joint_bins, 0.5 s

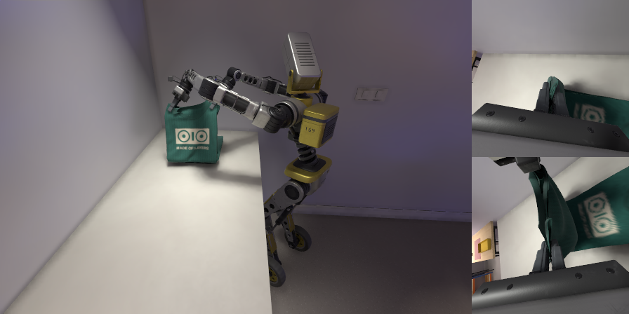R joints 95 -7 -70 76 85 -69 53, 422 235 314, 16 64 -75, 57 -68 -46, 7. L joints 117 32 -118 65 75 -98 -124, 583 384 298, 15 64 -75, 56 -68 -47, 7. Torso joints 386. Base. Camera -442 1020 685, 57 -65 -50, -74 -67 2

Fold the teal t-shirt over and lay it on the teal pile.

120 141 128 132 129 127 116 14 116 108 132 105 128 132 130 12 128 128 128 128
